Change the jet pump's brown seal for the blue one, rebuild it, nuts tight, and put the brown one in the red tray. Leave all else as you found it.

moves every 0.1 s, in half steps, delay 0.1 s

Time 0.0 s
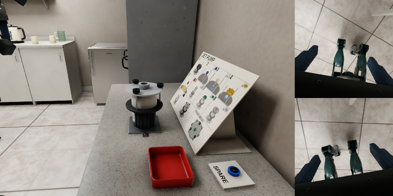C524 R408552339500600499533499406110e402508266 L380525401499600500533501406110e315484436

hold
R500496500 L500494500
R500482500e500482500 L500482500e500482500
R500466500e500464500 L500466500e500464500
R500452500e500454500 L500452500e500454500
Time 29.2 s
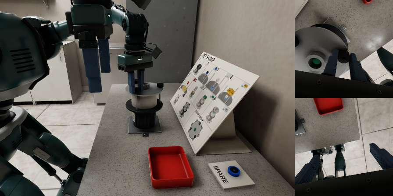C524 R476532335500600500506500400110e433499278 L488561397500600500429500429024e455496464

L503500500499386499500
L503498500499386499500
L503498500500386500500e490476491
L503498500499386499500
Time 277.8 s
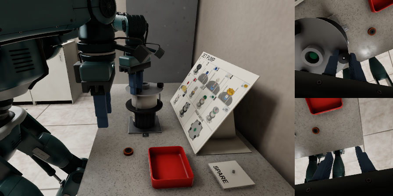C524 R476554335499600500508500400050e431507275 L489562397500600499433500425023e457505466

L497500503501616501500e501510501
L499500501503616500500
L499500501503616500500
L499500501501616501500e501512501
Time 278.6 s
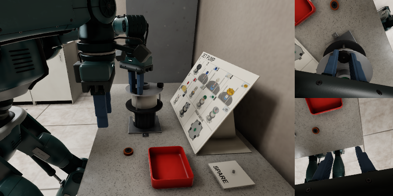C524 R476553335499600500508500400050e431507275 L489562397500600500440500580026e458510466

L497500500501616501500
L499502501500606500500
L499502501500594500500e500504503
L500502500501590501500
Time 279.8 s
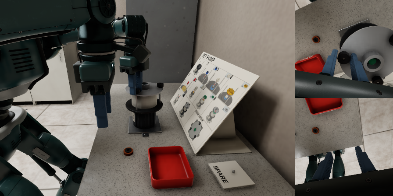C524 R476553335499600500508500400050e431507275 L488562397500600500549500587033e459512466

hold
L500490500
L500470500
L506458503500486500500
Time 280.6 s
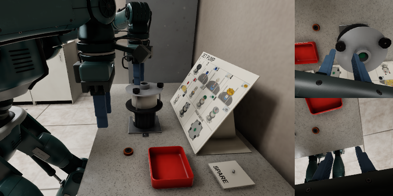C524 R476554335499600500508500400050e431507275 L492553400500600500514500599037e458507466

L513498509499388499500e499490501
L513498509499388499500e497490503
L515498511500386500500e499490499
L515500511500386500500e500492497
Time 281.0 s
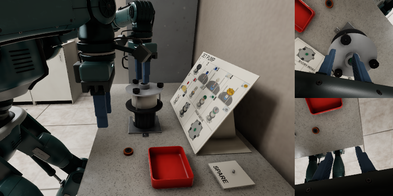C524 R476554335499600500508500400050e431507275 L494552401500600500437500578037e457505466

L513500509500388500500e499490499
L513500509500388500500e497490500
L513498509500386500500e497490500
L513500509500386500500e497492500
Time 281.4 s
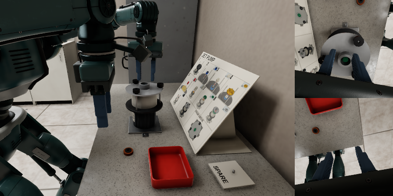C524 R476553335499600500508500400050e431507275 L497552403500600500400500505037e457503466

L513500509500388500500e497492500
L513500509500388500500e497492500
L513500509500388500500e497492500
L513500509499388499500e499490499
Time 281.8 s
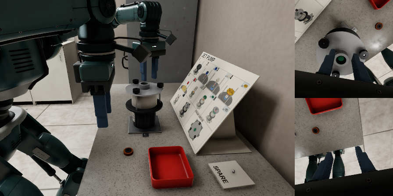C524 R476553335499600500508500400050e431507275 L501552406499600500437500423037e456501466

L513500509501388499500e497490497
L513498509500386500500e498490496
L515498508499386499500e498490496
L513500509499388499500e497490497
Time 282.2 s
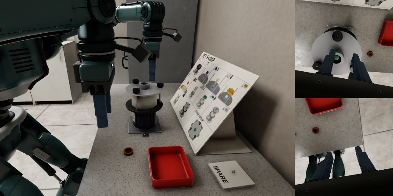C524 R476553335499600500508500400050e431507275 L503552408500600500515500401037e455498466

L513502509500388500500e497490495
L513500509500388500500e497490495
L513500509500388500500e497490495
L513502509499388499500e498492496
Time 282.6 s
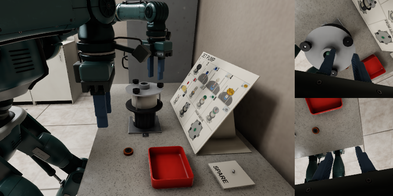C524 R476553334499600500508500400050e431507275 L506553410500600500583500444037e455496464

L513502509499388499500e498492496
L515504511500396500500e500494492
L519510512500414500500e501500493
L516512509499442499500e503504497
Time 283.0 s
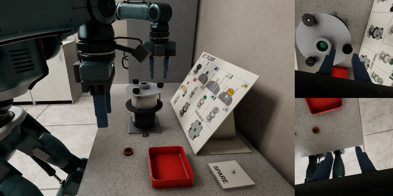C524 R476553335499600500508500400050e431507275 L509553411500600500600500509037e455495463

L507508507500474500500
L501502501500494500500
hold
hold
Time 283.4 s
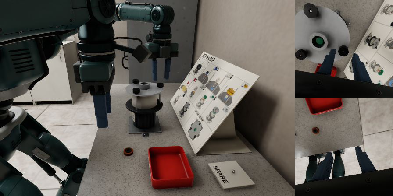C524 R476553335499600500508500400050e431507275 L511555412500600500596500527037e455496463

hold
L500522500500490500500
L500542500500480500500
L500540500500484500500
L499524501
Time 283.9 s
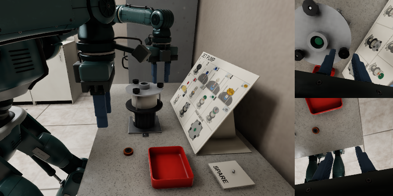C524 R476553335499600500508500400050e431507275 L511559412500600500594500534037e456498463

hold
L500502500
hold
L500500500500500500463
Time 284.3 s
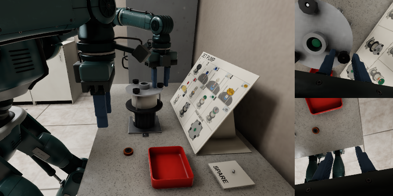C524 R476553335499600500508500400050e431507275 L510562412500600500593500536037e456499464

L500500500
hold
hold
hold
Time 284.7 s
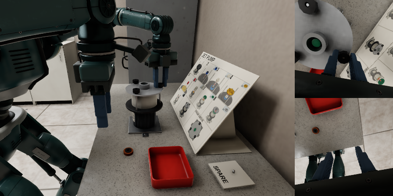C524 R476553335499600500508500400050e431507275 L510562412500600500593500536024e456499464

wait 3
L500500500500546500500
L500500500500594500500e503504500
L500500500500612500500
L500500500501612501500
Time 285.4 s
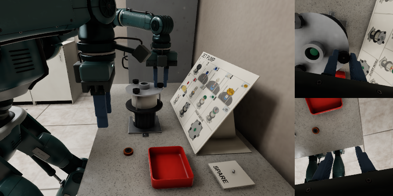C524 R476553335499600500508500400050e431507275 L511562412500600500600500493024e456500464

L499500499503614500500
L499500499501614501500e503510500
L499500499501614501500
L497500500501614501500
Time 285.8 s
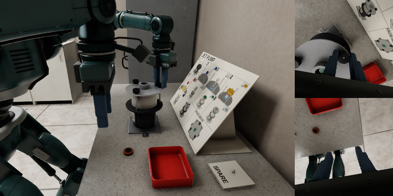C524 R476553335499600500508500400050e431507275 L511562412500600500562500422024e457502465

L497500500501614501500e503512503
L497500500501614501500
L497500500501614501500e501506499
L497500500503614500500
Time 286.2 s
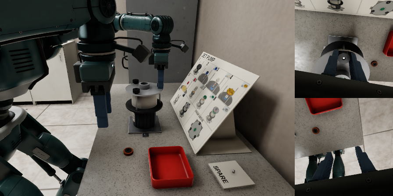C524 R476553335499600500508500400050e431507275 L511562412500600499483499401024e457505466

L497500500503614500500
L497500500503614500500e503504497
L499500501503614500500
L499500501503614500500
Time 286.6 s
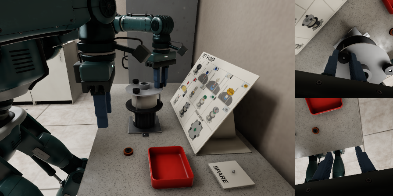C524 R476553334499600500508500400050e431507275 L511562412500600499416500446024e458507466

L499500501503614500500e500508503
L499500501503616500500
L499500499500618500500e501506501
L499502499500616500500
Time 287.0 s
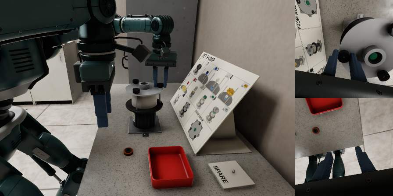C524 R476553335499600500508500400050e432507275 L511562412500600500404500526024e458509466

L497502500500614500500e501504501
L497502500501614501500
L497502500501606501500
L497500500500596500500e501502501
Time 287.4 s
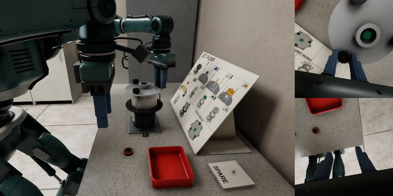C524 R476554334499600500508500400050e431507275 L511562412500600500453500588026e458510466

L499500501500590500500
L500500500500582500500
L500500500501552501500
L500500500500522500500
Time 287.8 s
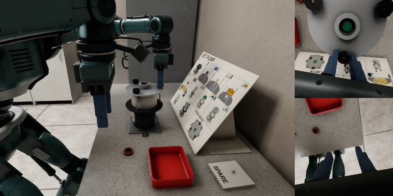C524 R476553335499600500508500400050e431507275 L510562412500600500511500599025e458511466

hold
hold
R508500536 L500500500500502500513
R517500574 L500498500
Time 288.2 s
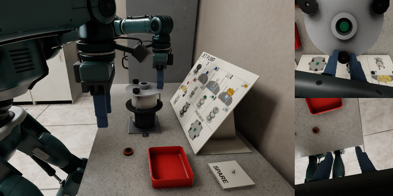C524 R476553335499600500508500400050e431507275 L510562412500600500515500599025e458511466

R522502598 L501480501
R523510601 L497462506500498500500
R519536592 L480454528500480500500e486472536
R517562577501500499500 L462460557500458500500e477470571
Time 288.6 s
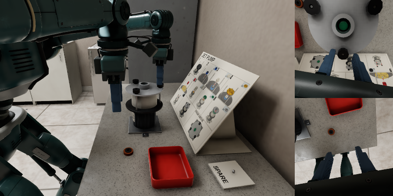C524 R481555355499600500508500400050e445504287 L510557413500600500513500599037e458509466

R513586557 L451476579499436501500e468478592
R509600538 L444492587499420501500
R505608521e521542519 L443500588499414501500
R503608511e515538513 L441500590501414501500
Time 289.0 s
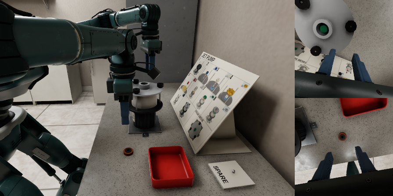C524 R483577367500600500508500400050e455511298 L498552432501600500457501590037e449505490

R503598505e512542511 L441500590501414501500
R501582501e509538508 L441500590500412503500
R500548500 L441500590499412501500
L441502590499414501500
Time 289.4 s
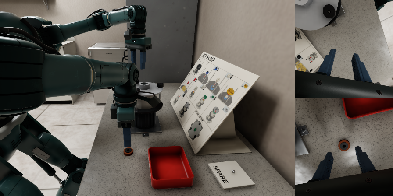C524 R483594368500600500508500400050e457518300 L487552449500600500416500554037e439504503

R500500500 L443502591501416501500
L444500589500414503500
L443500588499414501500e415512553
L444500587500416500500e412514547
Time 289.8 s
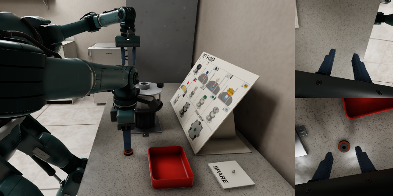C524 R483595368500600500508500400050e457519300 L473552471500600499401500485037e418507521

L449502578501424501500e420518538
L458502565500438503500
L475502537500464503500
L492500512
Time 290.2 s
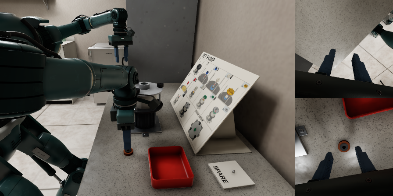C524 R483594368500600500508500400050e457519300 L465553484500600500417500445037e405511526

hold
hold
R500532500 L500500500500500500500
R503562500
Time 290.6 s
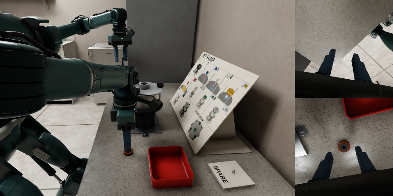C524 R483595368500600500508500400050e457519300 L464553484500600500418500443037e404511527

R501556499
R501526499
R500508500
hold
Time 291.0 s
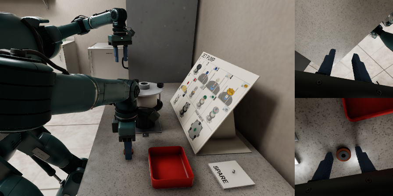C524 R484604367500600500508500400050e458524301 L464553484500600500418500443037e404511527

hold
R500500500500500500460
R500498500500500500460
R500500500500500500460
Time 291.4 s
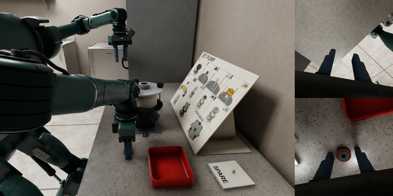C524 R484604367500600500508500400042e458524301 L464553484500600500418500443037e404511527

R500500500500500500462
hold
hold
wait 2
R500462500
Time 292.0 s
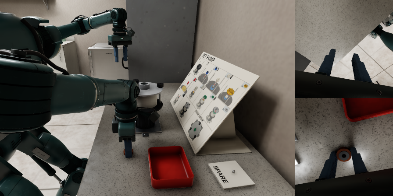C524 R484604367500600500508500400031e458524301 L464553484500600500418500443037e404511527

R505424497
R523404486
R542410471
R567434455e489468488
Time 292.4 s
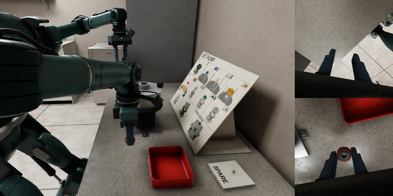C524 R488587364500600500508500400031e456516298 L464553484500600500418500443037e404511527

R583462446
R593484441
R593498441
R577516450
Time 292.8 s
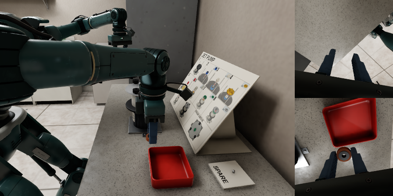C524 R505582354499600500508500400031e456514298 L464553484500600500418500443037e404511527

R557526463500500497500
R531520480
hold
hold
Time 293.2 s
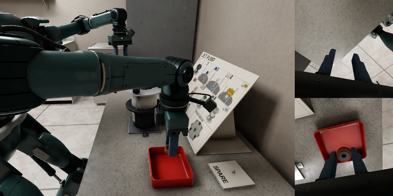C524 R515585347500600500508500400031e457518300 L464553484500600500418500443037e404511527

hold
R502538504
R502572510
R500582508
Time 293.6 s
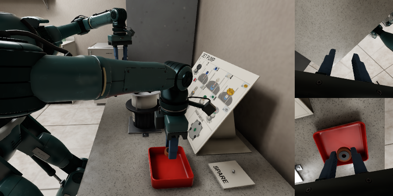C524 R515591348500600500508500400031e458519301 L464553484500600500418500443037e404511527

R500566503
R500546500
R501526499
R500512500
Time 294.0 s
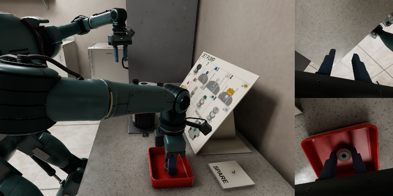C524 R515603348500600500508500400031e459526303 L464553484500600500418500443037e404511527

hold
hold
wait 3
R500502500500500500519
hold
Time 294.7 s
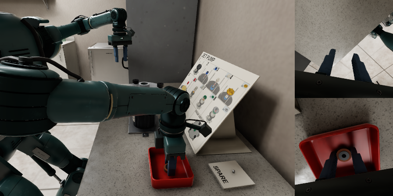C524 R515604348500600500508500400035e459526303 L464553484500600500418500443037e404511527

hold
hold
R500494500
R500470500e500478497
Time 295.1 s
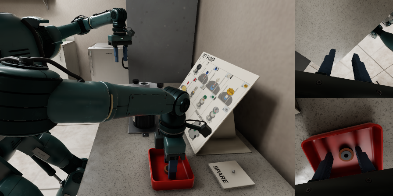C524 R515604348500600500508500400050e459526303 L464553484500600500418500443037e404511527

R500444500
R499426501
R499418499500500500530
R500412500
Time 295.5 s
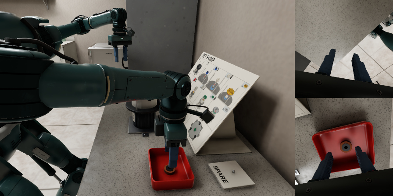C524 R515589348500600500508500400055e458519301 L464553484500600500418500443037e404511527

R500414500
R499424501
R497438500
R500464500
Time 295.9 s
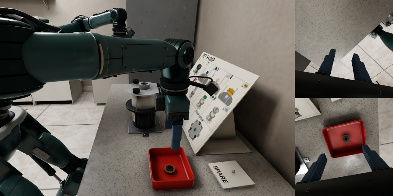C524 R515574349501600500508500400080e457513301 L464553484500600500418500443037e404511527

hold
hold
hold
hold
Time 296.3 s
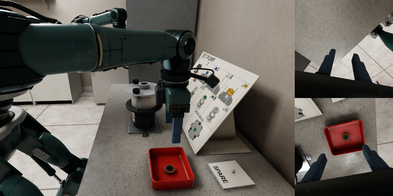C524 R515571349500600500508500400080e457512301 L464553484500600500418500443037e404511527

hold
hold
hold
hold
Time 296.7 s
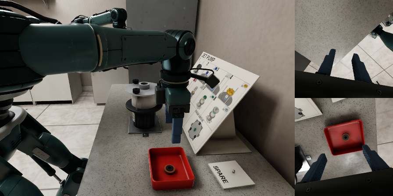C524 R515571349500600500508500400080e457512301 L464553484500600500418500443037e404511527

hold
hold
hold
hold
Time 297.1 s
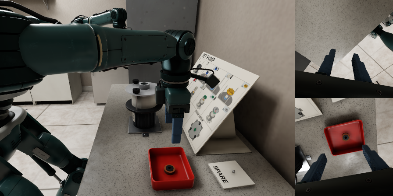C524 R515571349500600500508500400080e457512301 L464553484500600500418500443037e404511527

done
